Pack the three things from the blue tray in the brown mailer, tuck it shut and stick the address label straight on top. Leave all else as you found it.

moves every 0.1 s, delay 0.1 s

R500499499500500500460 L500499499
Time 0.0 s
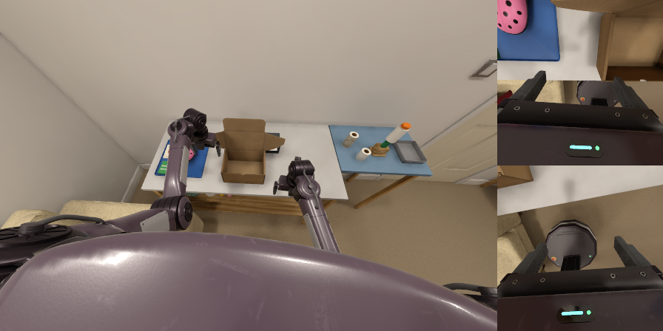C558 R545675320500600500599500487110e558623230 L451663368500600500599500487110e448614280

R506498501502501500460 L499498496501498500500
R514496504505502499460 L497497493501494501500
R525492506508502498500 L496497488502489501500
R535487510510503498500 L494496485504486502500
R541483511511504498460 L492496483505484502500
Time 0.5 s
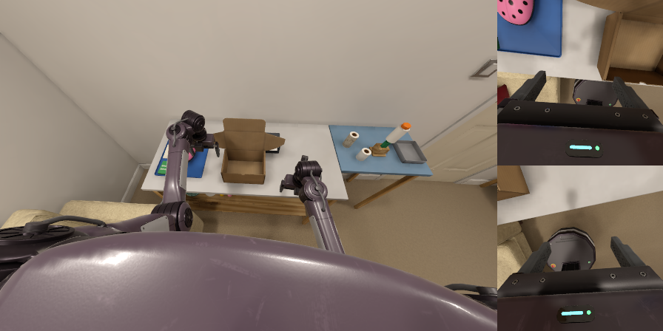C558 R553673322502600508599499484092e559623227 L449663364499600502600501499110e448615277

R543480512510504498460 L492497484505482502500
R543478513509503498460 L491500485504482502500
R542476514509503498500 L490501485504482502500
R541477513509503498500 L490502486505482502500
R539479512510504498500 L490504487506483502500
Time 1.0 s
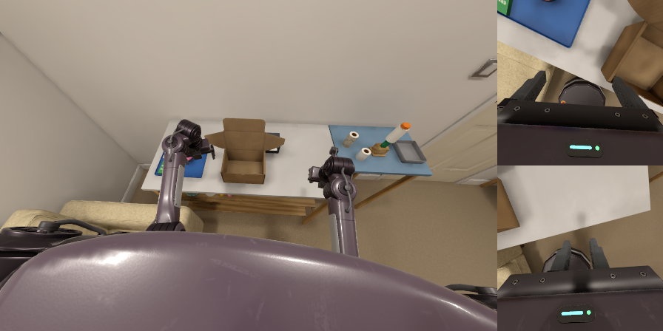C558 R576661330506596526597500477030e559623227 L444662356492599510595504532110e445620264

R533483510509503498500 L488505487506483502500
R524487506506502498500 L488506488505482502500
R514492503503501498500 L487509489505482502500
R505497501 L485511490506483502500
L483513491507483501500
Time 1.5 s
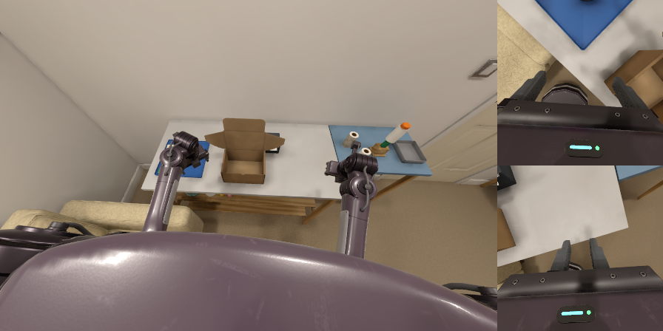C558 R590655334510593537596500474030e556623230 L437666351484597516578502562110e435622254

L481514492507483501500
L479516491506483500500
L475518492506483499500
L471520492506482499500
L466521492507482498500
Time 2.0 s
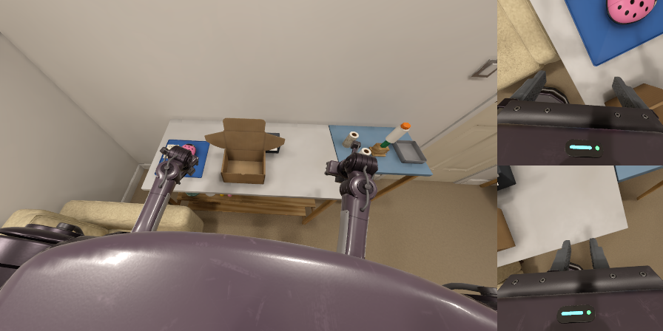C558 R590655335510593536596500473030e556623230 L426676347478595521554494584110e426620246

L462521492506483497500
L458521492506483497500e501500494
L454518493505483496500e504501498
L450516493505483495500e508502503
L449511494504483494500e509503510
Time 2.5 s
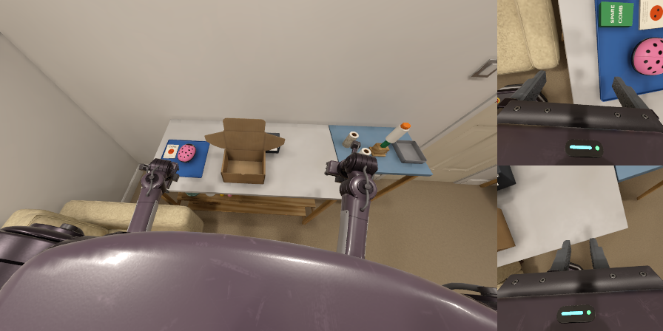C558 R590655335510593536596500473030e556623230 L402687343476594524522482596110e425620241

L447506494503483494500
L449501495503484494500
L451497495502484494500
L459494495501486495500
L470493496500490496500
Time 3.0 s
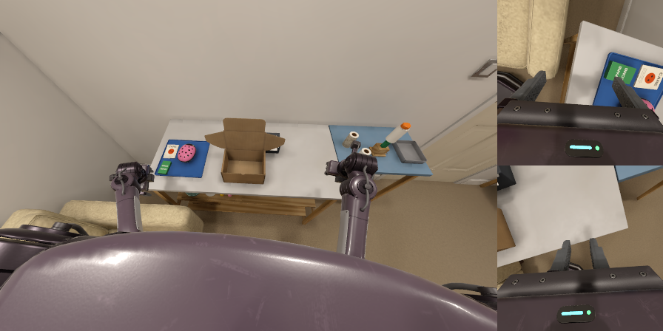C558 R590655335510593536596499473030e557623230 L374689340481596522489476596110e429621250

L482494498500494498500
hold
hold
hold
hold
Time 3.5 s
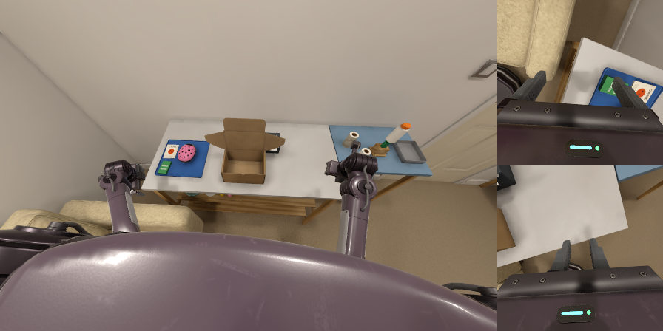C558 R590655335511593536596499473030e557623230 L368688340482596520481476595110e427620255

hold
R501499498 L501498498
hold
hold
hold
B503503497
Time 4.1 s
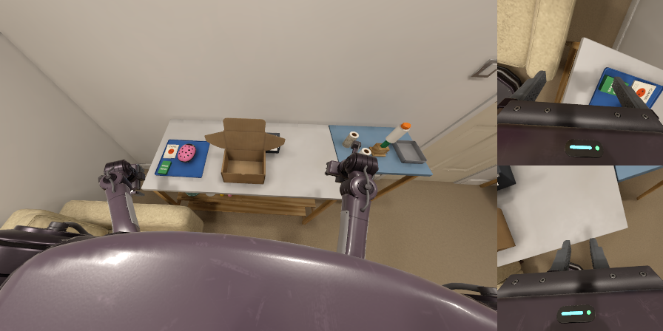C558 R590654334511593536596499473030e557623230 L368687340482596520481476595110e427620254

B511511488
B521522476
B531531466
B538537459
B542541456
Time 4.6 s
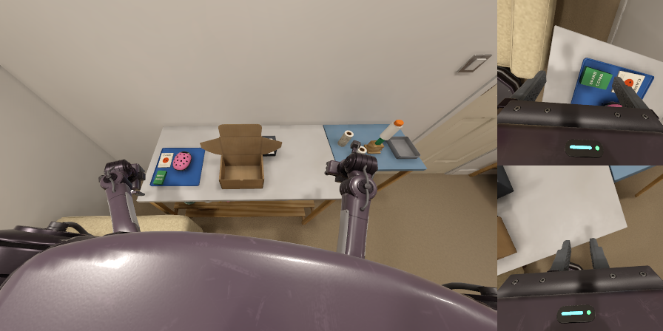C558 R589655336510592537596500474030e557623231 L368687341481596521481476595110e427620253

B541541456
B538537459
B531530466
R504499495501501501500 B522521475
B511511486
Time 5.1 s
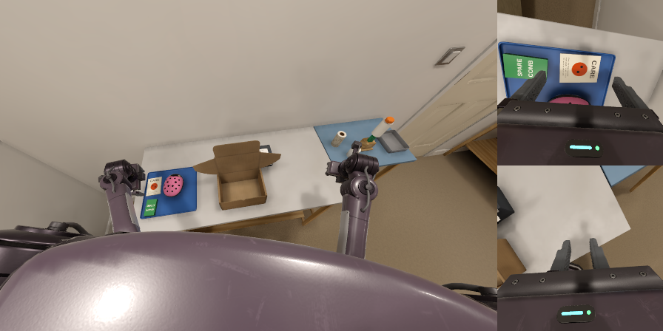C559 R591654333511593536596499473030e559623227 L369688339482596520481477595110e430620250

hold
R502499496 L501497496
hold
hold
hold
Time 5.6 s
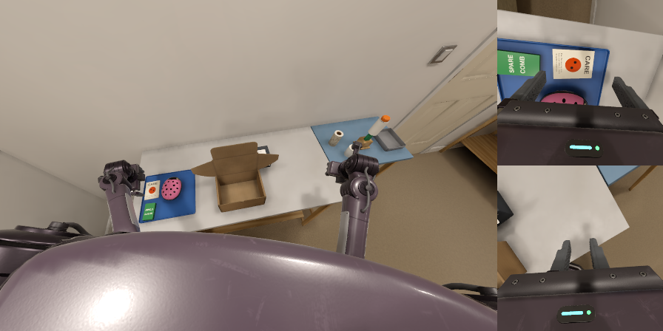C558 R590654334510592537596500473030e555623231 L368687340482596520481476595110e427620255

hold
hold
hold
hold
hold
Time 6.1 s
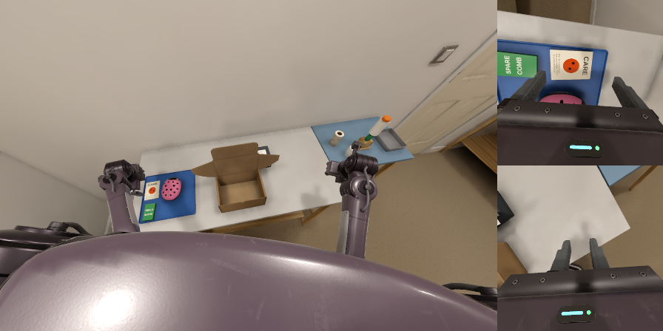C558 R590654334510592537596500473030e556623230 L368687340482596520481476595110e427620254

R501502499 L501501499
R500509500e501509502 L500508500e499508502
R500516500e501518502 L500516500e499517502
R501519499e501522502 L501519499e499521501
R501516499e501518502 L501515499e499518501
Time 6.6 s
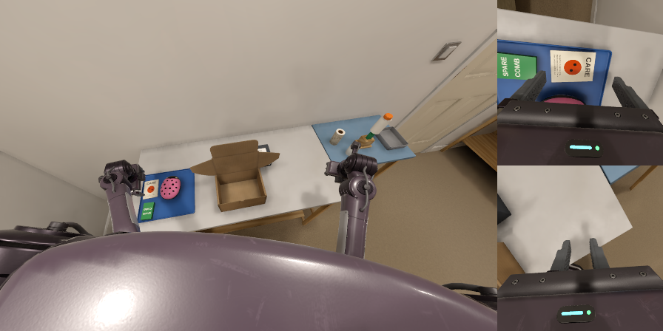C558 R590655334510592537596500473030e556622230 L368688340482596520481477595110e427619254

R501509498e501511501 L501508499e500511501
hold
hold
R501500499
hold
L500499499
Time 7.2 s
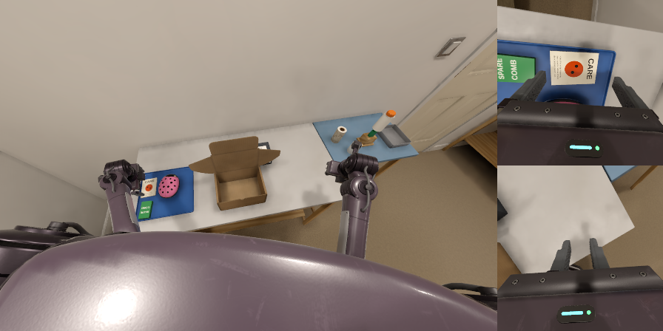C558 R590654334510592537596500473030e556623230 L368687340482596520481476595110e427620254

L500502499499500499500
L500507500497500497500
L499513502494500495500
L499519502492500493500
L500521501491500492500
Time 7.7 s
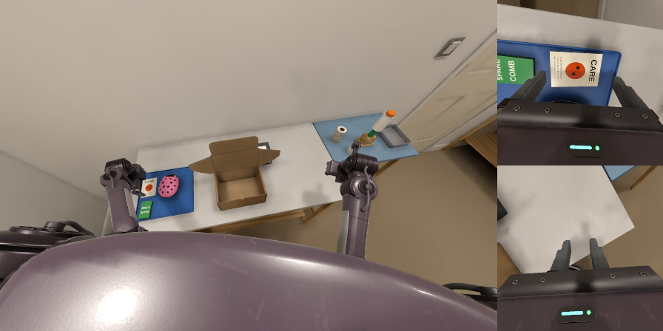C558 R590654334510592537596500473030e556623230 L367692341487598514480484597110e425619259

L501521500491500492500
L500517499493500493500
L501512498495500495500
L501510498
L501509498
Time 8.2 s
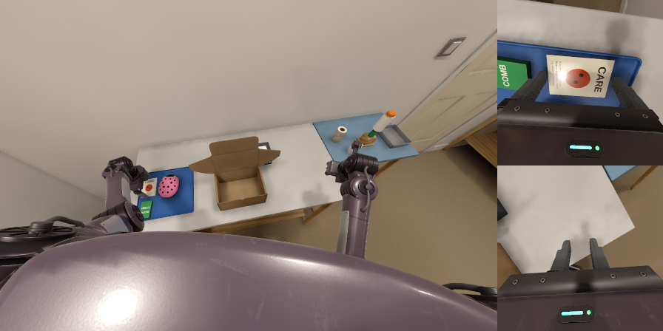C558 R590654334510592537596500473030e556623230 L368702341500600500479500598110e417611273

L502506499500500500500
L501501499
hold
hold
L501501499500500500497
hold
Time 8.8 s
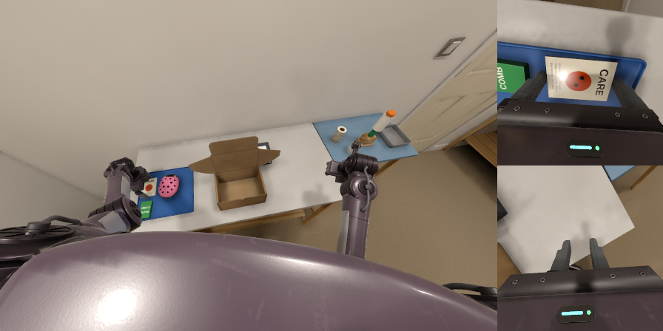C558 R590654334510592537596500473030e556623230 L367704341500600500479500598110e415609276

hold
L501500499
hold
L501500499500500500497
hold
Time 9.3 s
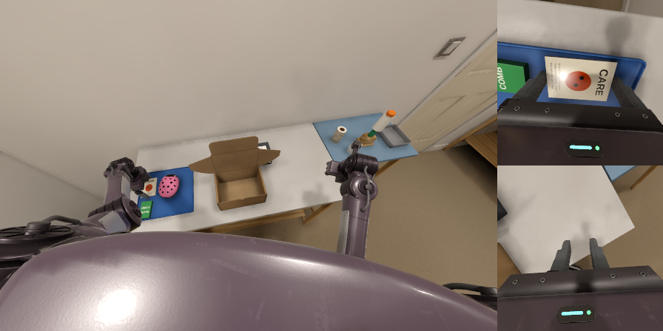C558 R590654334510592537596500473030e556623230 L367704341500600500479500598107e415609276

L501500498500500500497
hold
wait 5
L501492499501500501500
L501483498503500502500
L503473496505502504500
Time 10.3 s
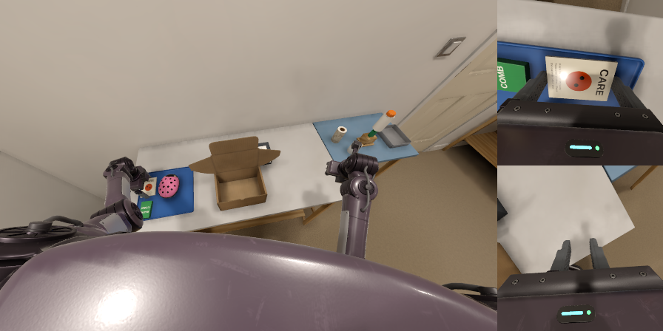C558 R590654334510592537596500473030e556623230 L367702341499600501479499598105e416610274

L507467493506504504500
L513461486504509501500
L519458479502514499500
L525460477500517499500
L529464477499518499500
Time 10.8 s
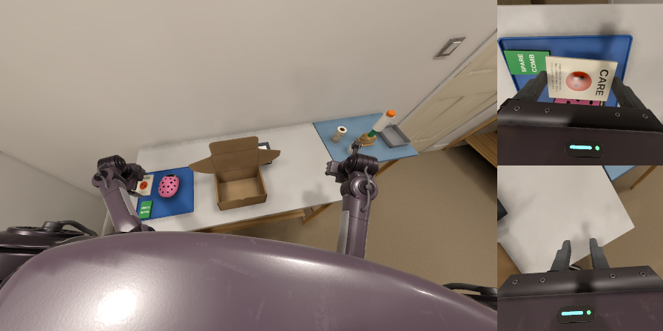C558 R590654334510592537596500473030e556623230 L374683334497600509495491599105e429619261

L535468478499518500500
L541472480499518502500
L545478483498517503500
L548482486498517504500e527501479
L550486489499517505500e521500475
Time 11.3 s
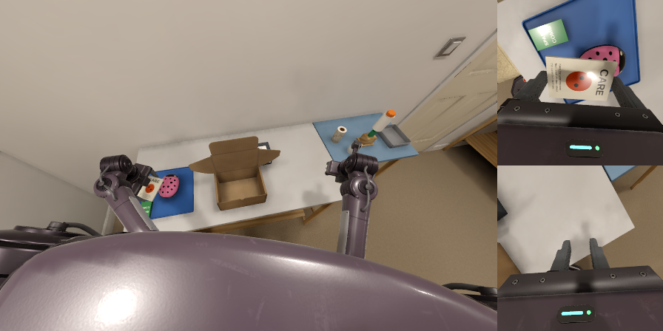C558 R590654334510592537596500473030e556623230 L394668324496600507528494596105e447623252

L551489492500516505500
L552491494501516505500
L553493496501516505500
L554494498502516504500
L553495500503517503500
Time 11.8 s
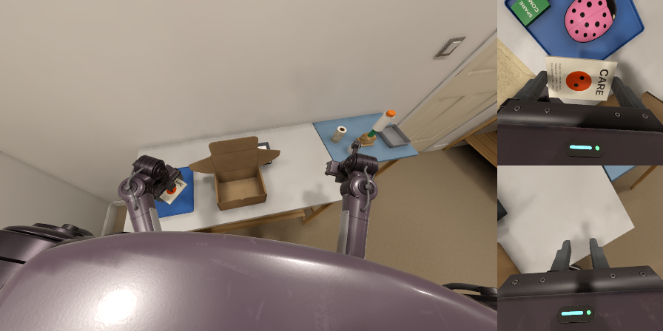C558 R590654334510592537596500473030e556623230 L422663321488599511556498583105e452622234

L554497502503517502500
L555499504503517500500e482499497
L555500506504518499500e484500504
L555501508504518498500
L555504510504518497500
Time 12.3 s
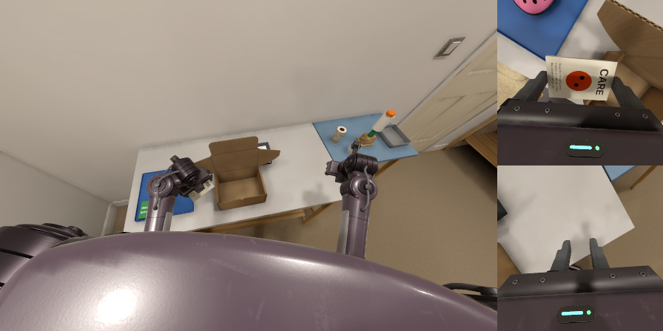C558 R590655335510592537596500473030e556623230 L451661323491597521579494561105e441621228

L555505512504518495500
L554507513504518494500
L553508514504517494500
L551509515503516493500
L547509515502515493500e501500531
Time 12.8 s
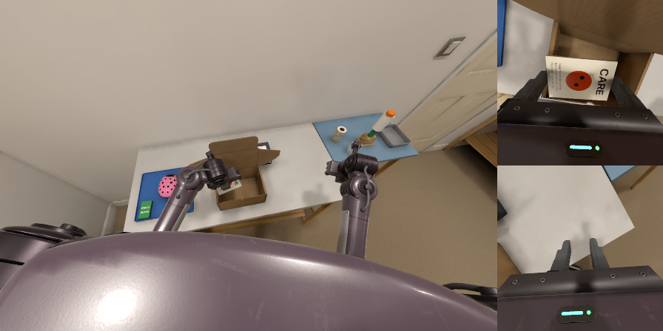C558 R590654335510592537596500473030e556623230 L480665330507596528593484532105e433622240

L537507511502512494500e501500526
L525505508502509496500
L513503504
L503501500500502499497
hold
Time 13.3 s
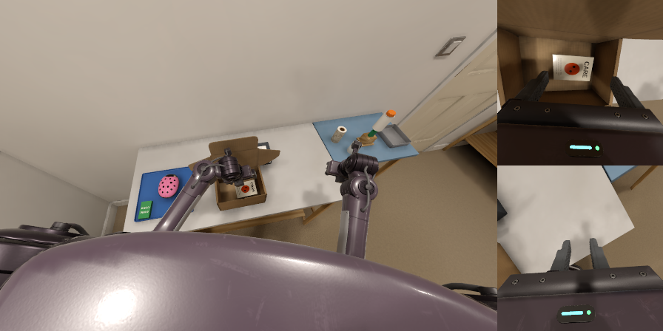C558 R590654334510592537596500473030e556623230 L495668335519594529596476516102e433622251

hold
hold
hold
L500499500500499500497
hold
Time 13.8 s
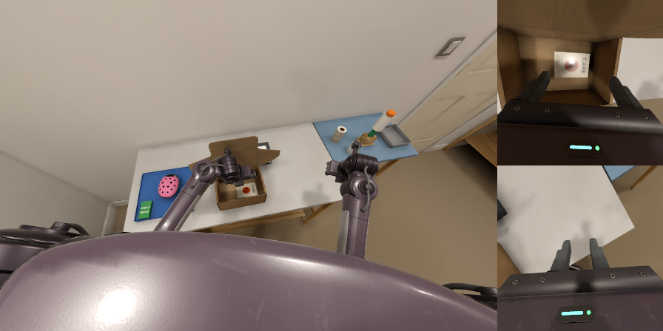C558 R590654334510592537596500473030e556623230 L495668335519594528596476515096e434622251

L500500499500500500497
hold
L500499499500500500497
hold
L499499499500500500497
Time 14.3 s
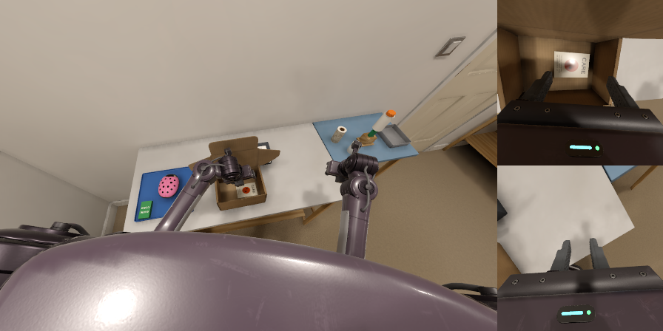C558 R590654334510592537596500473030e556623230 L495668335519594528596476516090e434622251

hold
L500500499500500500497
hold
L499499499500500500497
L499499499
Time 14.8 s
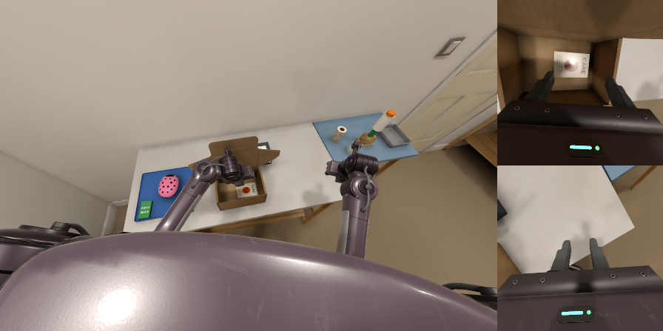C558 R590654334510592537596500473030e556623230 L495668335519594528596476516081e434622251

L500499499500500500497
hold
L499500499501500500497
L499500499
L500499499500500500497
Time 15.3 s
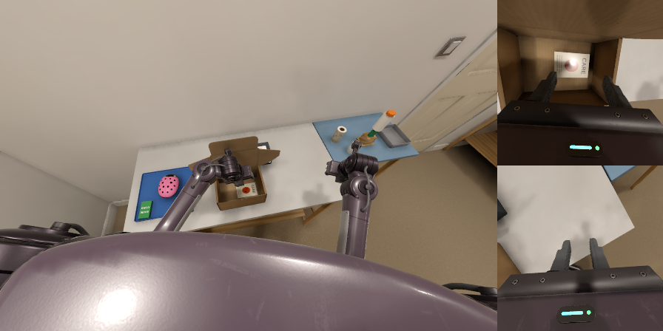C558 R590654334510592537596500473030e556623230 L495668335519594529596476516075e434622251

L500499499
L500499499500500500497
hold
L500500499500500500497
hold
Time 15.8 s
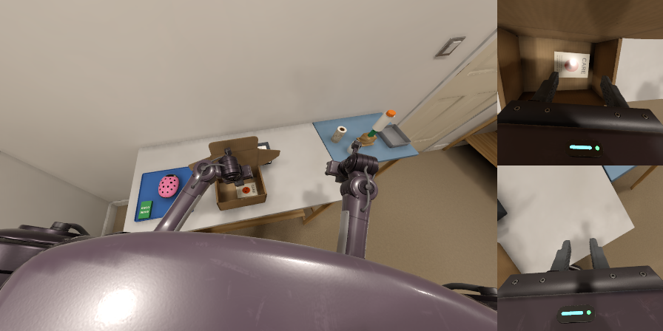C558 R590654334510592537596500473030e556623230 L495668335519594528596476516066e434622251

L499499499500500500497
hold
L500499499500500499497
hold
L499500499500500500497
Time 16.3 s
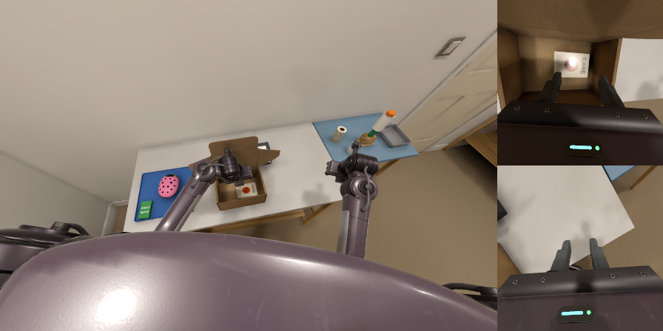C558 R590654334510592537596500473030e556623230 L495668335520594528596475516060e434622250

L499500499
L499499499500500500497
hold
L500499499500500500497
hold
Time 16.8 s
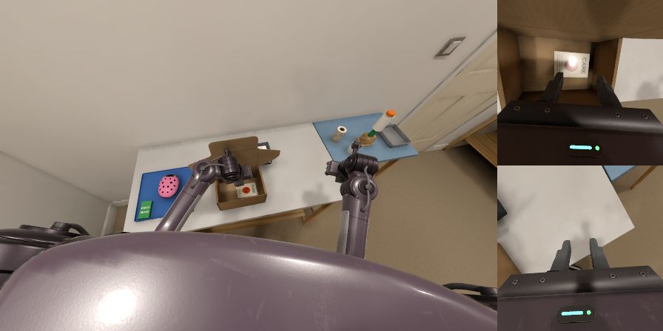C558 R590654334510592537596500473030e556623230 L495668335519594528596476516051e435622250

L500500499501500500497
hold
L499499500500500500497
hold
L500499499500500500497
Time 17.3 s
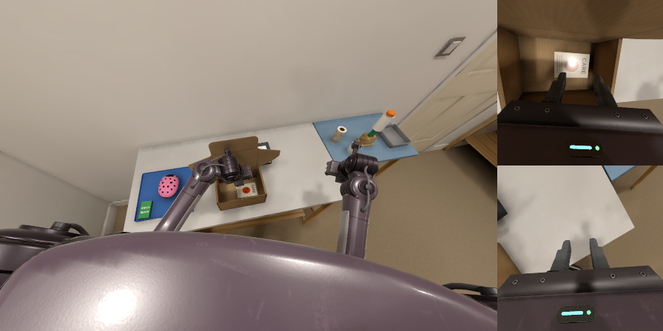C558 R590654334510592537596500473030e556623230 L495668335519594528596476516045e434622251

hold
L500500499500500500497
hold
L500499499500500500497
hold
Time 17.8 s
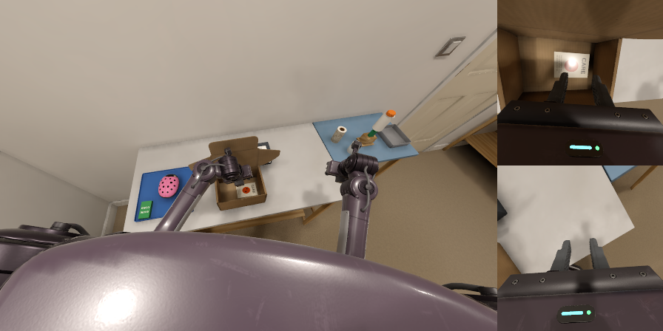C558 R590654334510592537596500473030e556623230 L495668335519594528596476516036e434622251

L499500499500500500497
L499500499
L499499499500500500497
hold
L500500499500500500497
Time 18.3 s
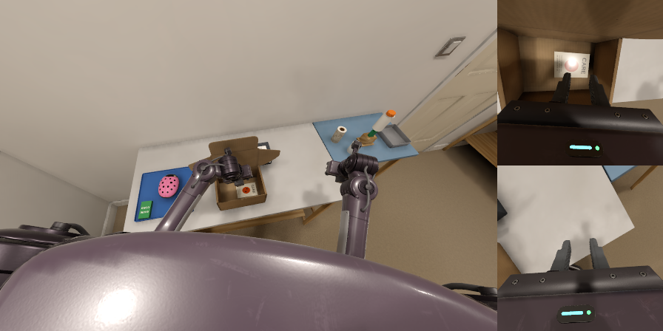C558 R590654334510592537596500473030e556623230 L495668335519594528596476516030e434622251

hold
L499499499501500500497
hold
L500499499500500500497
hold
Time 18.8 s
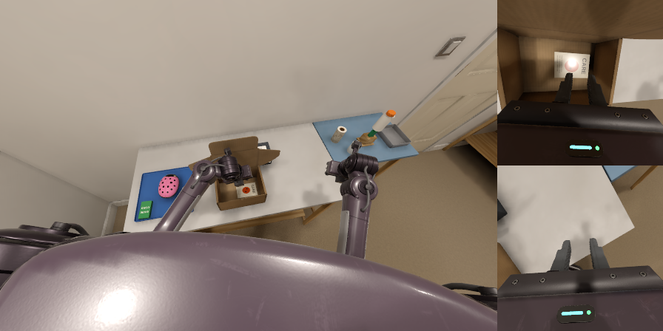C558 R590654334510592537596500473030e556623230 L495668335519594529596476515021e433622251

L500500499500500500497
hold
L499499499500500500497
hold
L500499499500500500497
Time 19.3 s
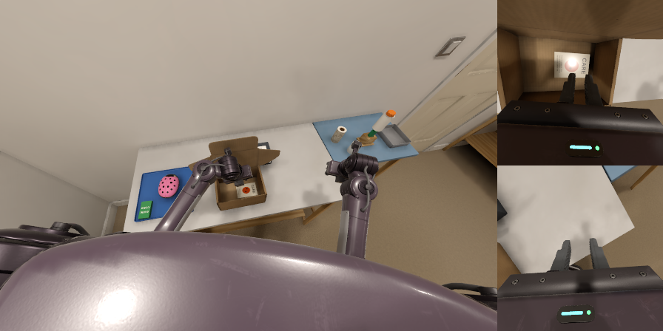C558 R590654334510592537596500473030e556623230 L495668335519594528596476516015e434622251

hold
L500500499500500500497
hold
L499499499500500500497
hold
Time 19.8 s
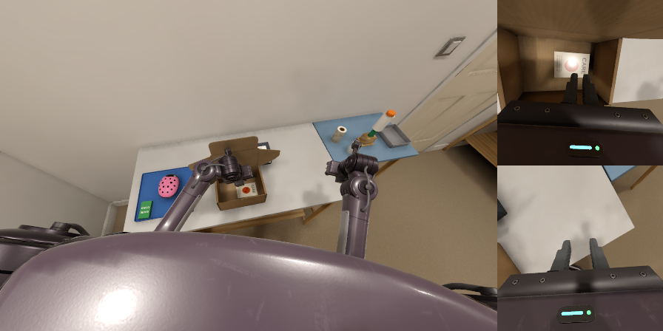C558 R590654334510592537596500473030e556623230 L495668335519594528596476516001e434622251

L499498499500500500540
L496492499500500500540
L489487500500500500540
L473491500500501502540
L457500500499502504540
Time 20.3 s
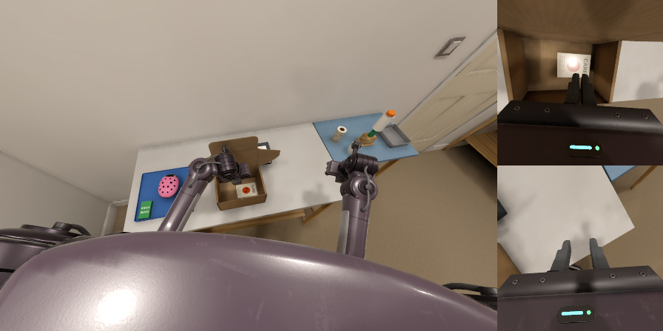C558 R590654334510592537596500473030e556623230 L491664336519594528596476515010e438622249

L449507501499502504540
L448511501499502503540e493499497
L447511501499501503540e486499499
L447511500500501503540
L448511499500501502535
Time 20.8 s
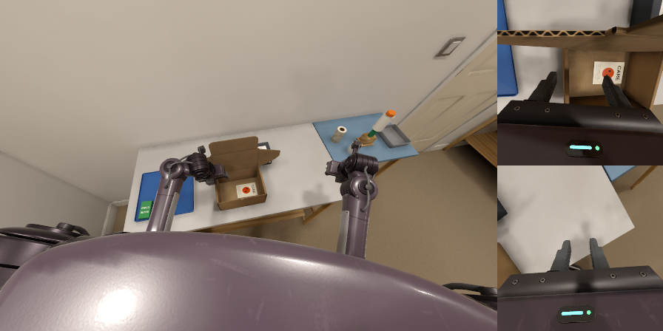C558 R590654334510592537596500473030e556623230 L464669336514596526598483512082e437623244

L449510498500501502500
L449509499501501503500
L448510499501501505500
L448511500501501506500
L448511500501501507500
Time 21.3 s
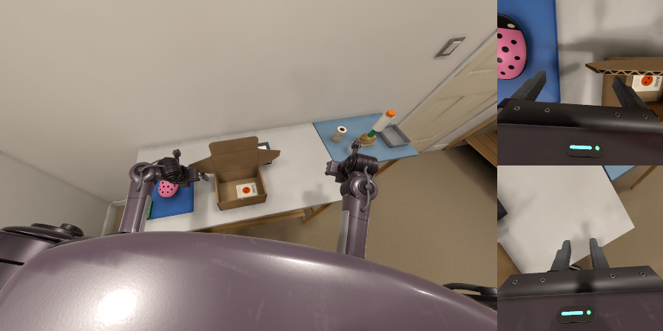C558 R590654334510592537596500473030e556623230 L435675336508596527599489510110e424620241

L448511502501501508500
L448511503501502510500
L449510505502502511500
L452509506502502512500
L463506505502501510500
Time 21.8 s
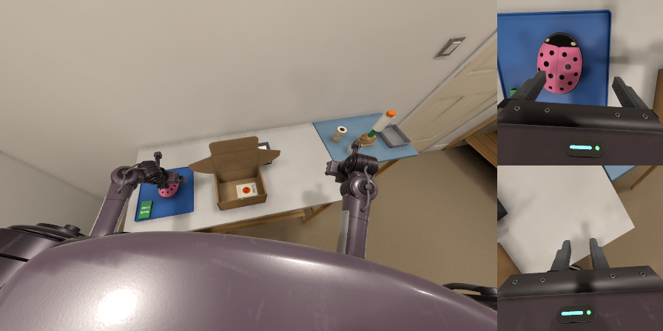C558 R590654334510592537596500473030e556623230 L407682339493596529600506507110e409613240

L475503504502501507500
L488501502501500504500
hold
L501498499500500501500
hold
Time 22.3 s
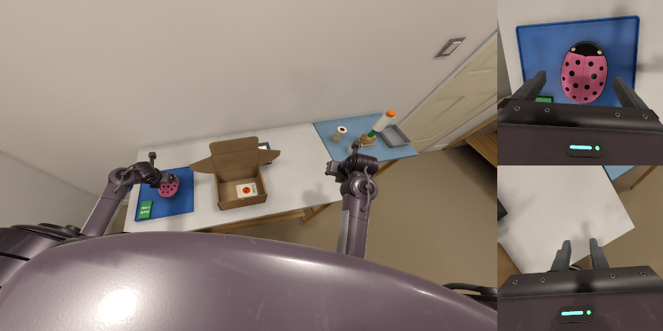C558 R590654334510592537596500473030e556623230 L397683341484594530599515506110e403609240

L501500499500500500500
L500504499498500498500
L500509500494500497500
L501515501491499495500
L501520501488499493500
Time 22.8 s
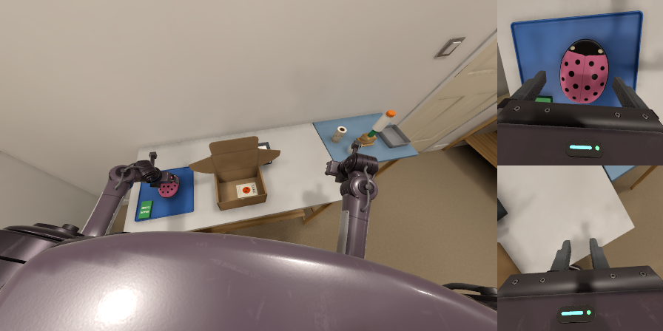C558 R590654335510592537596500473030e556623230 L397686341487596525599512505110e404610244

L501521500486500493500
L501520500487500493500
L502517498490500495500
L502513498492500496500
L501510498
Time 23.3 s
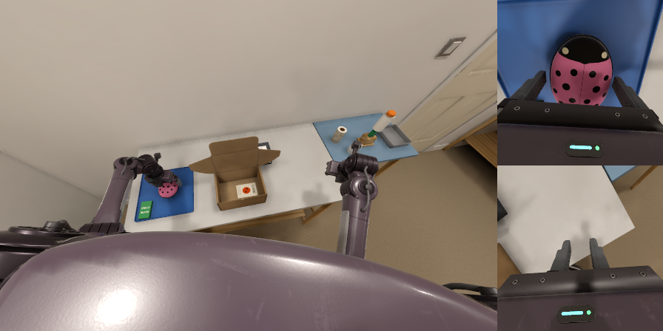C558 R590654334510592537596500473030e556623230 L397698341499600502600501504110e409611262

L500509499
L500505498
L500501499
hold
L501498499500500500493
